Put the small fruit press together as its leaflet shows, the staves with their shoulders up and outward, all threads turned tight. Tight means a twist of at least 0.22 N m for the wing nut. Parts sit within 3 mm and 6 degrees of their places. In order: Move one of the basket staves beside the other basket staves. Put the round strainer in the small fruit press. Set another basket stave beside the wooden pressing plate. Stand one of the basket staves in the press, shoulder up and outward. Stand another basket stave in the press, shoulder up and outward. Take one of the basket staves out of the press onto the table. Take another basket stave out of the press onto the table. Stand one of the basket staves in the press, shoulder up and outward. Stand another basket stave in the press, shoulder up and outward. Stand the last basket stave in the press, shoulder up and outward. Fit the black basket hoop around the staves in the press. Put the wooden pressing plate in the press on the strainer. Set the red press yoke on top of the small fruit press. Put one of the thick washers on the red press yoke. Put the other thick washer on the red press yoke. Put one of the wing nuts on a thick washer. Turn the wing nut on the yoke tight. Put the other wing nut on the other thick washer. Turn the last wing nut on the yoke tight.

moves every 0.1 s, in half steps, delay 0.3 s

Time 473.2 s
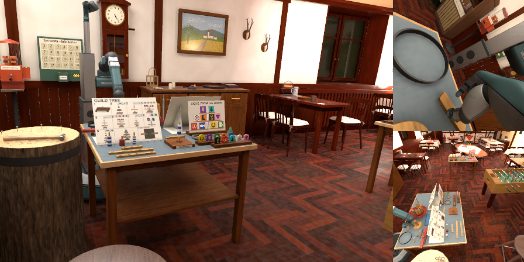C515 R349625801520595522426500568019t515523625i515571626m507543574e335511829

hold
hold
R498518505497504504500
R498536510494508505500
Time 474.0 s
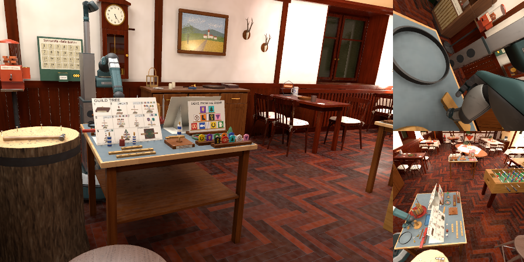C515 R349630802519596519429500570019t515523625i515571626m507543574e336514829

hold
Rt500506500i500494500
hold
hold
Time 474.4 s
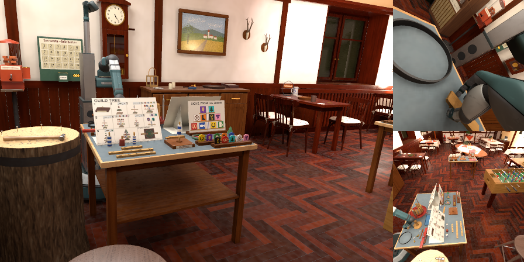C515 R349633803517597516431500572019t515523625i515571626m507543574e336515829

Rt500505500i500493500
Rt501500500i500495500
Rt501503499i501496499m500500499
R499498498m500500498
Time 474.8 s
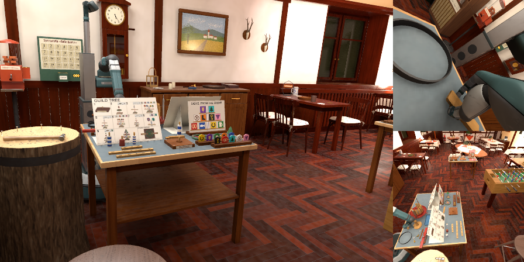C515 R349633803517597516431500572012t515528625i515567626m507543574e336515829

R495490494t500504499m500500497
R488476490502500499500t500503499
R485462487503500496500
R484454486503500496500
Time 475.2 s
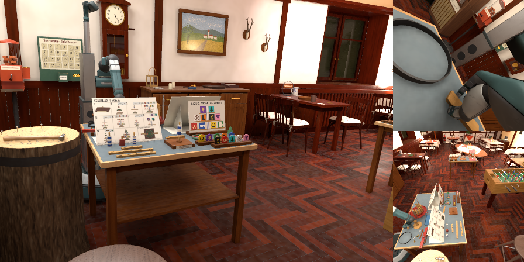C515 R349633802517597516431500572012t515528625i515566626m507544573e336515829

R485450487504500498500
R489450492504500498500
R495454494
R499458498
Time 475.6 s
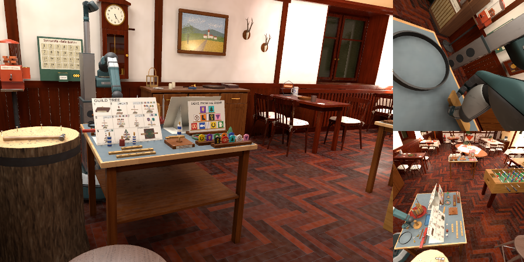C515 R346625800520596518431500573012t515528624i515566626m507544571e333508829

R504460504
R515466513497500504500
R528472526495500507500
R537478535493500508500
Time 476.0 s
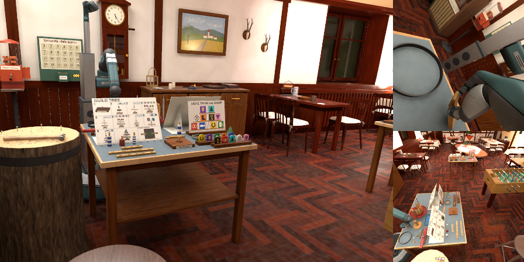C515 R345615799520596519431500573012t515528624i515566626m507544571e331502830

R541484538493500508500
R537490535493500508500
R529496528495500507500
R517500516
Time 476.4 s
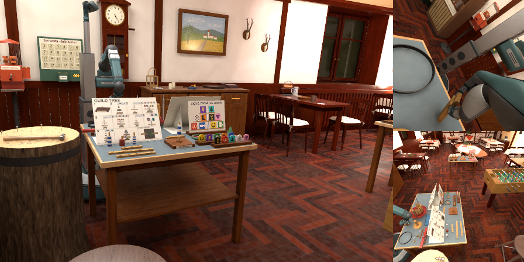C515 R351609805515598515431500572012t515528624i515566626m507544571e337495836

R506500504
R500500500500500500500
hold
hold
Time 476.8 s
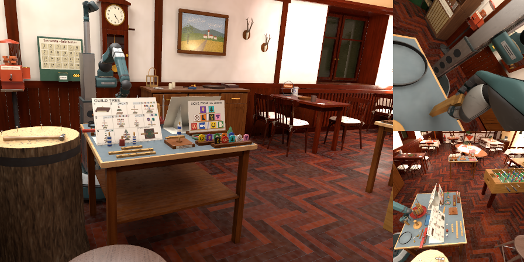C515 R356609810511599511431500572012t515528624i515566626m507544571e340493839

R503476501499494494500t501507499i501494499m500500498
R510456502497484486500t501509498i501492498m500500497
R519454506496468473500i501491498
R527466509494456465500t501510497i501490497m500500497
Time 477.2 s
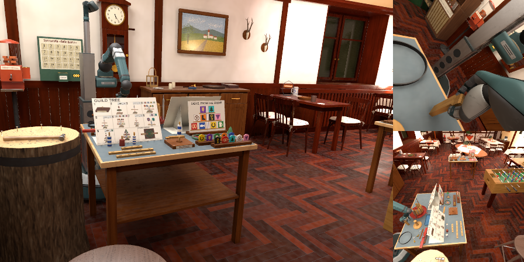C515 R356608810512599511431500572012t515528624i515566626m507544571e340491839

R531470509493450463500t501512497i501488497m500500497
R533472508491446464500t501514496i501486496m500500497
R531472509489444465500t501516495i502484495m500500497
R531472509489444470500t502518495i503483494
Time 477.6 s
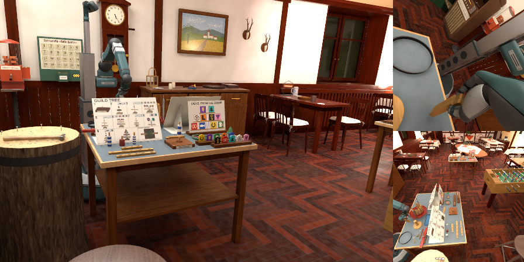C515 R362599811529595513416518552010t515529624i515565625m507544567e338479846

R531472509489444472500t502519494i503481493m500501498
R534472510487442473500t502516495i503484495
R534472510485442474500t501515496i502486496
R532472511484442477500t501513497i502488497m500501499
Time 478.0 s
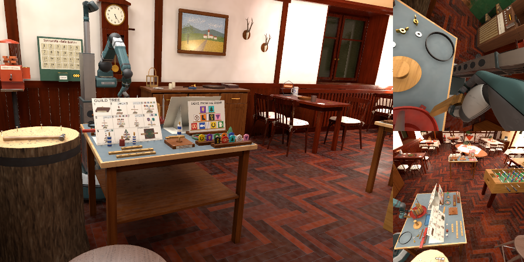C515 R370593814545587523411543512010t515529624i515565625m507544564e336470854

R532472511483440479500t501511497i502490497
R535472512481440480500t500509498i501491498
R536472514480440483500t501511497i502489497
R534472514480440486500t501509498i501491498
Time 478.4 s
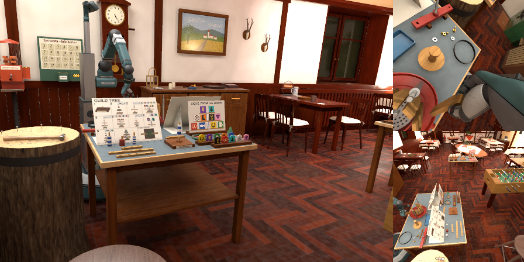C515 R377587817548581534424558470011t515529624i515565625m507545563e334464861

R534472514478440486500
R536472518478440486500
R537472520477440489500
R537474520475442490500
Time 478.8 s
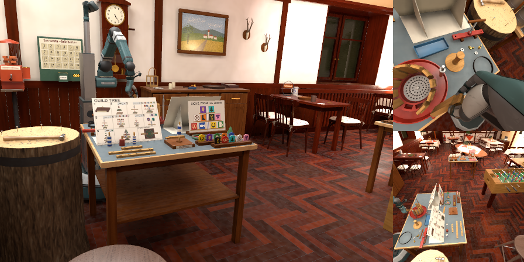C515 R384581820540581543454559433011t515529624i515565626m507545562e332459867

R537480520473442491500
R538486519471442492500
R537496522471442494500
R539502521469444495500t501511497i502489497
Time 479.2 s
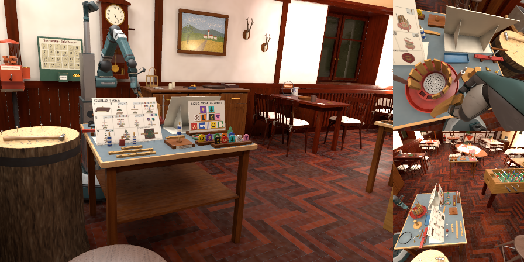C515 R391575824527586543494546412011t515529624i515565626m507545562e331456873

R538510519467444496500t501513496i502487496
R539518521465446497500t501515496i502485495
R537522522465446497500t501516495i502483494
R537524522463448498500t501518494i502481494
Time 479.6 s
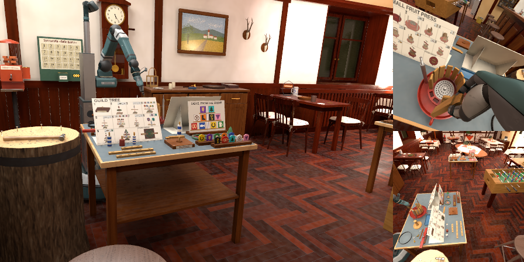C515 R399575827514594532535525410011t515529624i516565626m507545562e333455876

R538524523461448497500t502519494i503481494
R537524524459450498500
R535526525457450499500
R533524526460454500500
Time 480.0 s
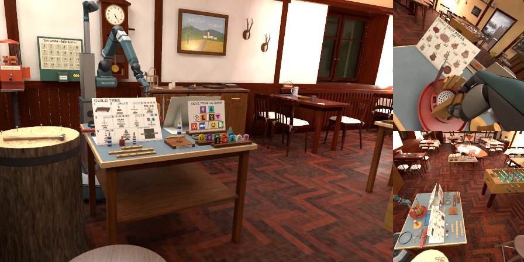C515 R406580831508599509569502428010t515529624i515565625m507545562e338458876

R528520520467464501500
R519514515477476498500t501513496i502486496
R512508510486486498500t500508498i501491498
R506506508491492500500
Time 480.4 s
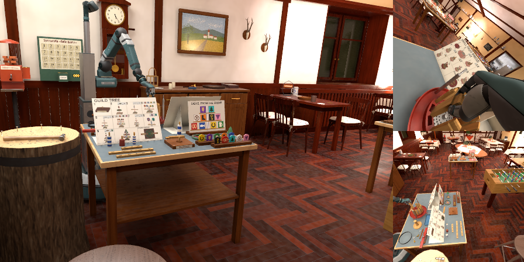C515 R413585835510598482590484459010t515530624i515565625m507545562e345462876

R504502504496496500500
hold
hold
R500500500500500500500
